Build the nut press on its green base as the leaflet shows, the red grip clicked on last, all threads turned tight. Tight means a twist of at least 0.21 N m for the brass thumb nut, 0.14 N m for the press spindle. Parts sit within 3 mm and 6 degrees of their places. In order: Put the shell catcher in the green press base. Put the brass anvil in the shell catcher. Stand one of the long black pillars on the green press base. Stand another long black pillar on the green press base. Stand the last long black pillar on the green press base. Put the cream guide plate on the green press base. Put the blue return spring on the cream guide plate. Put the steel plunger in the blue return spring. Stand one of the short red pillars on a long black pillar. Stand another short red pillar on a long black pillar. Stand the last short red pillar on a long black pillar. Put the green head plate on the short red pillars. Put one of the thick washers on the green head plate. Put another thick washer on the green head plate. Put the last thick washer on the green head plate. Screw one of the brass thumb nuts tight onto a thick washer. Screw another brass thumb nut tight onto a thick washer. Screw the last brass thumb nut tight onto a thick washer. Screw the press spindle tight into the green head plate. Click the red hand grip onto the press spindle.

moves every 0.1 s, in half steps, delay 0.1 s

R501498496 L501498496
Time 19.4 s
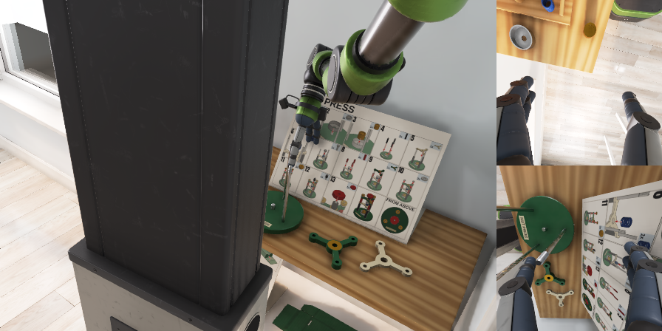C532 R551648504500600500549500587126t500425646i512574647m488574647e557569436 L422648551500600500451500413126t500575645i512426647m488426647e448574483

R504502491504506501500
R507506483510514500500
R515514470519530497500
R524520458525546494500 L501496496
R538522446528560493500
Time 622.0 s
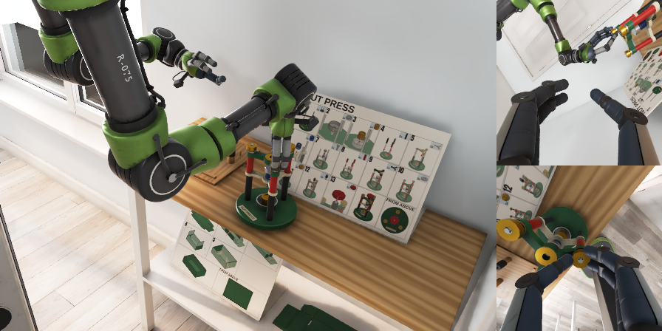C532 R530641476500600500508500400016t500483644i512515646m488517646e469595398 L490611537557485419561573529032t500525646i512476647m488476647e409594501

R496498497t500498500i500504500m500503500
R496498497t500497500i500504500m500504500
Rt500495500i500508500m500505500
Rt500494501i500508500
Rt500497501i500505500
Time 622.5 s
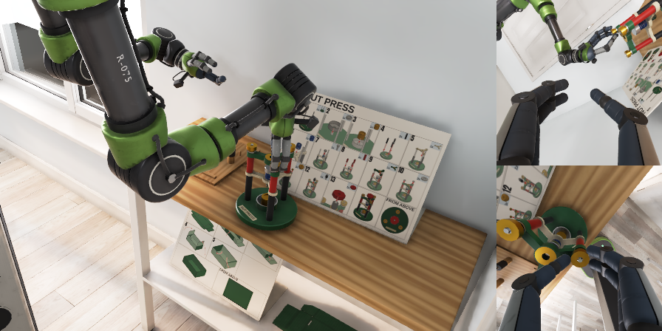C532 R530641475500600500507500400026t500478644i512520646m488522646e469595398 L490611537557485419561573529032t500525646i512476647m488476647e409594501

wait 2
Ri500499500
R498494498
R498480498
R498462500
R490446510500492500500
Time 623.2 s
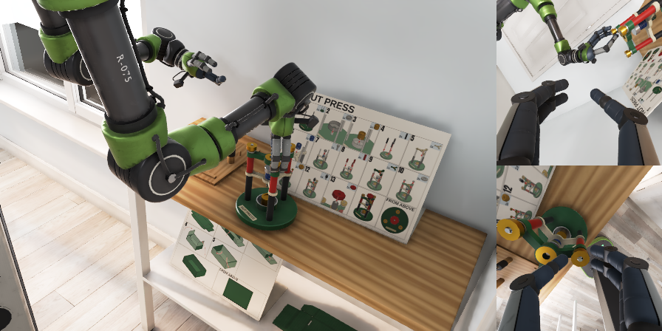C532 R530639476500600500507500400033t500475645i512524646m488524646e469595398 L490611537557485419561573529032t500525646i512476647m488476647e409594501

R481436527500486500500
R465444547500474500500
R456458563500466500500
R449476572500460500500
R448490576500460500500
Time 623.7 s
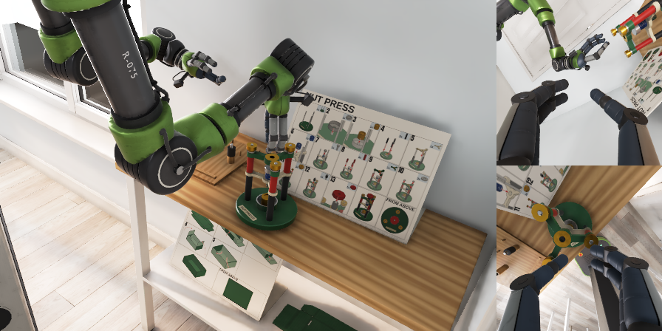C532 R526630482500600500519500402032t500475645i512524646m488524646e472593403 L490611537557485419561573529032t500525646i512476647m488476647e409594501

R452512567500464500500
R460532556500470502500
R474550534502480500500
R485560516502488500500
R493554503
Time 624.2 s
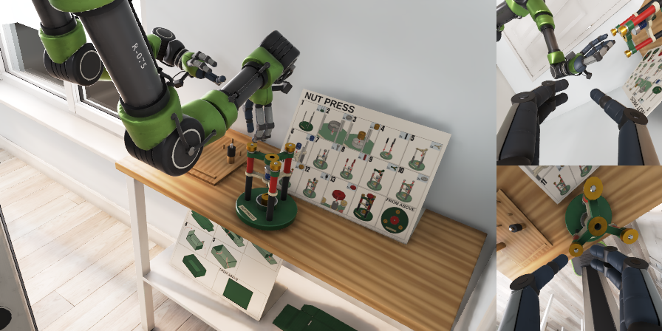C532 R517633496500600499542499409032t500475645i512524646m488524646e474591411 L490611537557485419561573529032t500525646i512476647m488476647e409594501

R496542497
R498524498
hold
R500504498
hold
